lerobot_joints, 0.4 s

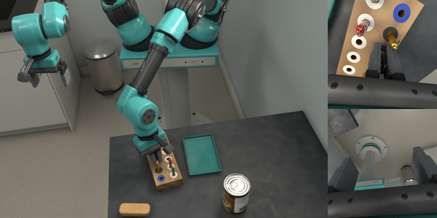R joints -6 30 82 -21 71 13, 663 -318 308, 0 0 -100, 0 -100 0, 94. L joints -21 66 68 -38 53 -101, 789 6 64, 17 14 -98, 57 -82 -1, 9. Camera 1483 174 968, -71 -12 -69, -7 99 -10
{"right_j1.pos": -5.6, "right_j2.pos": 30.3, "right_j3.pos": 81.6, "right_j4.pos": -21.1, "right_j5.pos": 71.4, "right_j6.pos": 12.9, "right_grip.pos": 100, "left_j1.pos": -21.4, "left_j2.pos": 65.9, "left_j3.pos": 68.1, "left_j4.pos": -38.0, "left_j5.pos": 53.2, "left_j6.pos": -100.8, "left_grip.pos": 10}

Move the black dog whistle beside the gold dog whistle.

{"right_j1.pos": -5.6, "right_j2.pos": 30.3, "right_j3.pos": 81.6, "right_j4.pos": -21.1, "right_j5.pos": 71.4, "right_j6.pos": 12.9, "right_grip.pos": 100, "left_j1.pos": -21.2, "left_j2.pos": 66.3, "left_j3.pos": 68.3, "left_j4.pos": -38.4, "left_j5.pos": 52.6, "left_j6.pos": -100.5, "left_grip.pos": 0}
